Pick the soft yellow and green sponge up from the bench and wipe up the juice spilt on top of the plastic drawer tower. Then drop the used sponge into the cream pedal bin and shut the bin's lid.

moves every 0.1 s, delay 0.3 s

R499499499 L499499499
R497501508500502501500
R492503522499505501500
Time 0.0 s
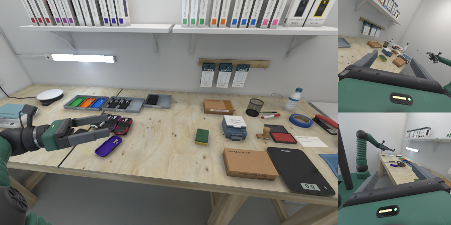C537 R586570284412507547542465584110e590558198 L453572341591507540540475412110e447545265 E523536

R487505536498509502500
R483508547498512503500
R482510553498514503500
R482510555498514503497
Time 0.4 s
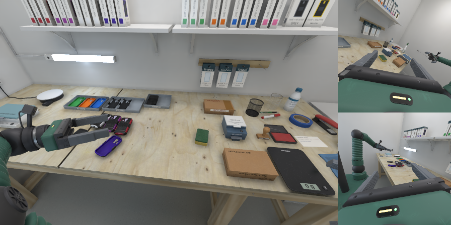C537 R584571291414506551546466582110e589557199 L453572341591507540540475412110e447545265 E523536

R483511555497515504500
R484513554496516504500
R486515552494517503500
R487517550491518502500
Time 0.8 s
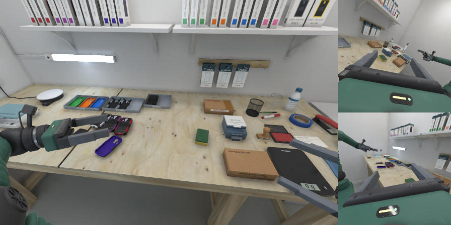C537 R576575313425504566562471573107e585553205 L453572341591507540540475412110e447545265 E523536

R489518546490518502500
R492519541489518502500
R495520534488517502500
R497520529487516502497
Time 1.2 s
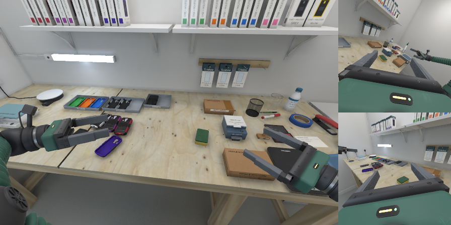C537 R570583335442508581579481559107e579549213 L453572341591507540540475412110e447545265 E523536

R498520527487516502500
R498520525487516502500
R496520524487516501500
R493520524487516501500
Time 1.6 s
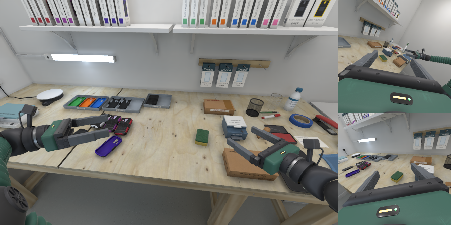C537 R568591349461522589591493541104e569546220 L453572341591507540540475412110e448545265 E523536

R490521525488517501500
R488521526490518501500e524508522
R483523526491518500497
R478524525492518500500
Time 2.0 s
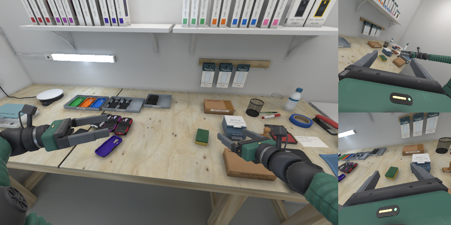C537 R565601360481539590598501520104e566545226 L453572341591507540540475412110e448545265 E523536

R473524525493518499500
R470524526494519499500
R471522523495517499500
R477517517497513499500
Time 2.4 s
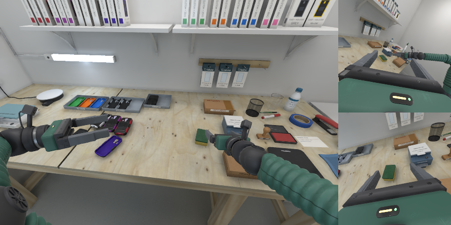C537 R557611371503550586600503495101e574550239 L453572341591507540540475412110e447545265 E523536

R486510510498509499500 L501498498
R494504503
hold
R501498498
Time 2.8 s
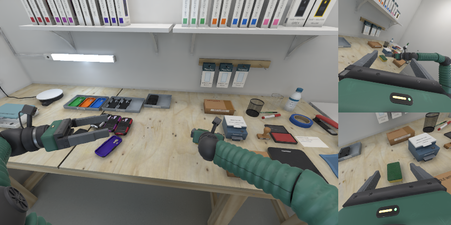C537 R547620380522556580596500473101e572559260 L453572341591507540540475412110e448545264 E523536

hold
hold
hold
R501497498
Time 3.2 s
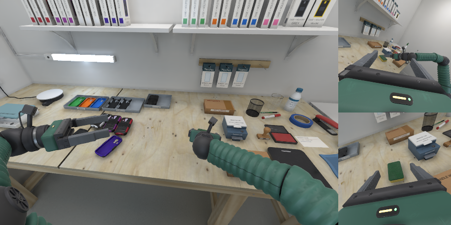C537 R546621381524556579596500471101e570561263 L453572341591507540540475412110e448545264 E523536

hold
hold
R500498498
hold
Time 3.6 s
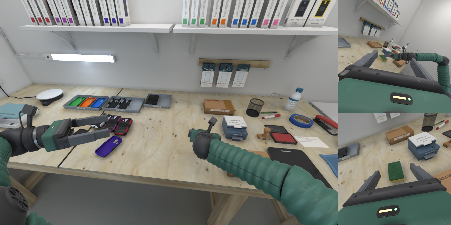C537 R546621381524556579596500471101e570561263 L453572341591507540540475412110e448545264 E523536

R501499500
R502505506
R503513514500500500497
R504519520
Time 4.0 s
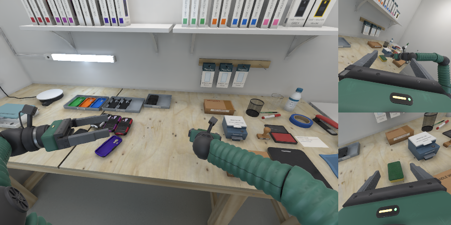C537 R546621381524556579596500471101e570560263 L453572341591507540540475412110e448545264 E523536

R505522522501499500496
R505522517
R504521512501500500496
R503519508
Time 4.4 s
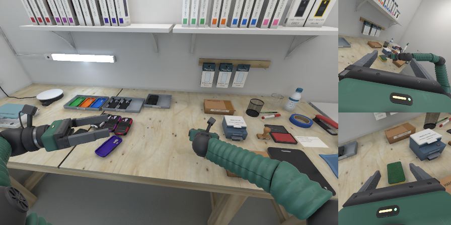C537 R547627388524556579596500471094e571565269 L453572341591507540540475412110e448545264 E523536

R502516505
R502509502
hold
hold
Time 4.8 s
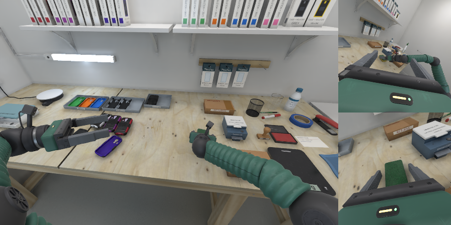C537 R548637393524556579596500471090e571572275 L453572341591507540540475412110e448545264 E523536

R500498498500500500460
R500498499500500500460
R500498499500500500460
R500499498500500500472
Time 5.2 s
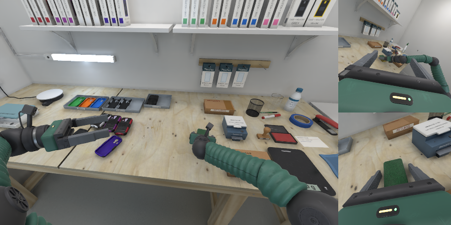C537 R549638394524556580596500472090e571573276 L453572341591507540540475412110e448545264 E523536

R500499498
hold
hold
hold
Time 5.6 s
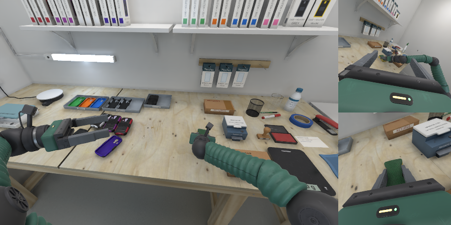C537 R548638393524556580596500471046e571573277 L453572341591507540540475412110e448545264 E523536

R501486499
R501472499
R504461497
R508458493
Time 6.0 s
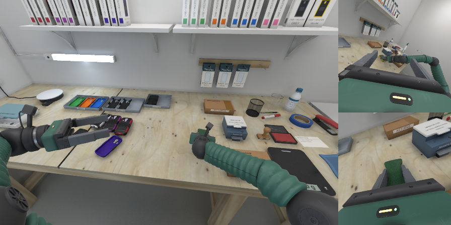C537 R548638393524556579596500471045e571573277 L453572341591507540540475412110e448545264 E523536

R519463485
R531473477500501500500
R540484470
R543491467499502501500e515481464
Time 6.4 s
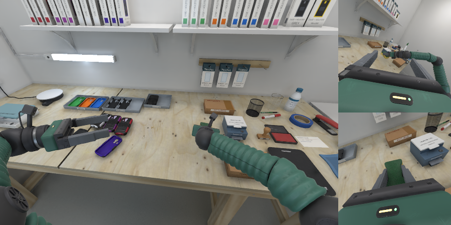C537 R551622392524556580596500472045e571568272 L453572341592507540540475412110e448545264 E523536

R544494466e512483463
R545495466500502500500e507484463
R545496466500502500500e501485463
R544495466499502500500
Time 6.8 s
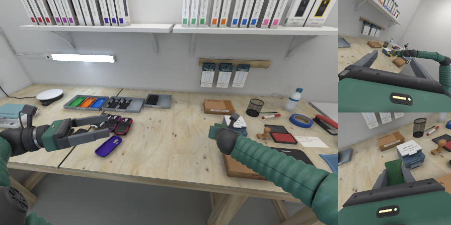C537 R567617380525556579595500470045e577559257 L453572341592507540540475412110e448545264 E523536

R544495466499502500500
R544495466
R545496467499502501500
R545496467
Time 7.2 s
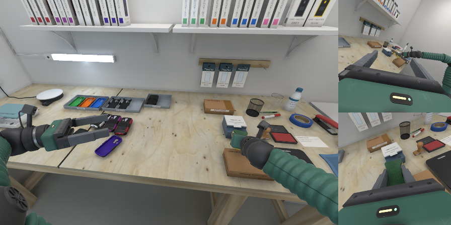C537 R585614366527556578595500467045e577552241 L453572341592507540540475412110e448545265 E523536

R545495466500502500500
R545495466500502500500
R545495466499502500500
R545495467500502500500
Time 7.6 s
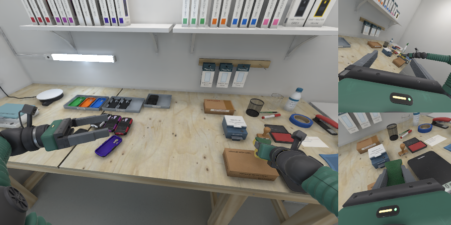C537 R604613353528557577594500465045e575548228 L453572341592507540540475412110e448545265 E523536

R542495468500502500500
R537495471
R531496476500501500500
R526497480500501500500
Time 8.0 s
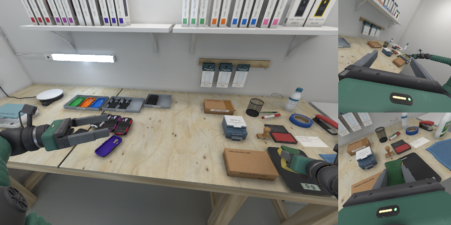C537 R623611339530557576593500463045e585552215 L453572341592507540540475412110e447545265 E523536

R515497488
R504498496500501500500
hold
hold
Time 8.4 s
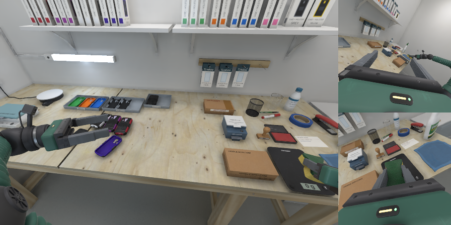C537 R634610331531557576592500462045e594559204 L453572341592507540540475412110e447545265 E523536

hold
hold
B500499500
R500498499 B502496501
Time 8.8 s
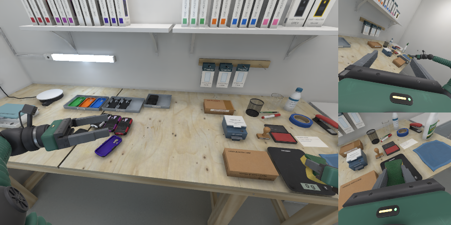C537 R635610330532557575592500461045e595559203 L453572341591507540540475412110e447545265 E523536

B503491501
B505485501
B507480502
B509476503
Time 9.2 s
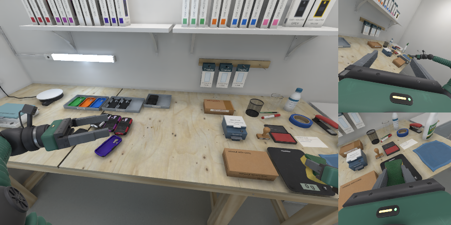C537 R636610330532557575592500461045e595559203 L453572341592507540540475412110e448545265 E523536

B510472504
B511468504
B513464504
B515460505
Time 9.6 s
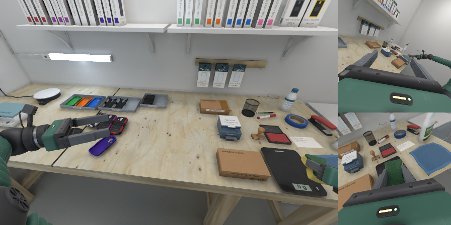C537 R636610329532557575592500461045e594560203 L454572341592507540540475412110e447545265 E523536

B516456505
B517452505
B518449506
B519446507
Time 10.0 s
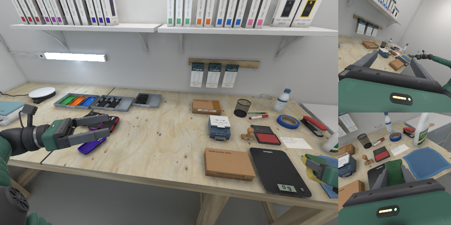C537 R636610329532557575592500461045e593559203 L454572341592507540540475412110e446545265 E523536

B521443507
B522440507
B522438507
B523437507
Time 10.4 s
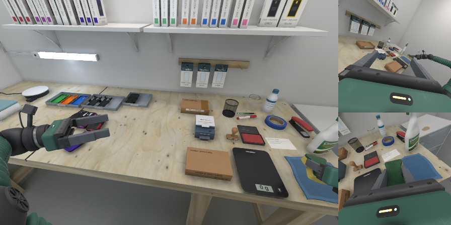C537 R636610329532557575592500461045e592559203 L454572341592507540540475412110e445545265 E523536

B524435508
R500499499 B524433508
B524432508
B524432508
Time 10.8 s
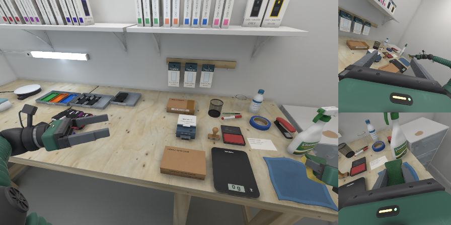C537 R636610330532557575592500461045e591559203 L453572341591507540540475412110e444545265 E523536

B525432508
B525432508
B525432508
B524433508
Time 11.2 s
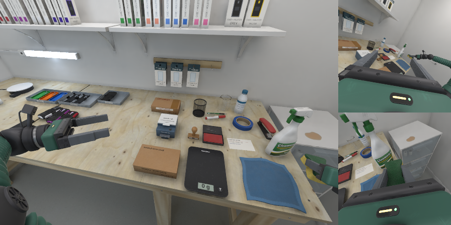C537 R635610330532557575592500461045e591559203 L453572341591507540540475412110e444545265 E523536

B524434508
B523436507
B522438507
B522439507
